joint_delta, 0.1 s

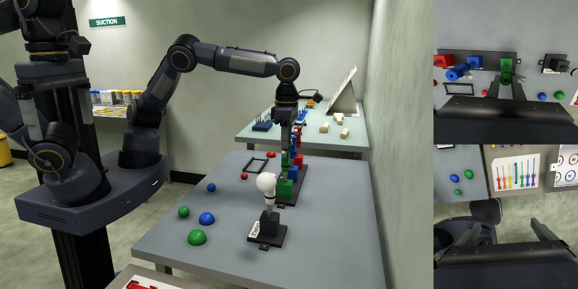R joints -32 -20 -22 101 -27 100 7, 271 -330 1159, 0 0 -100, 0 -100 0, 110. L joints -32 58 -56 57 24 79 169, 608 169 993, 1 1 -100, -4 -100 -1, 25. Torso joints 500. Base. Camera 769 -735 1294, -38 87 -31, 92 39 -4

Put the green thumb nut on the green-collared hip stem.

L500502501507501491498475
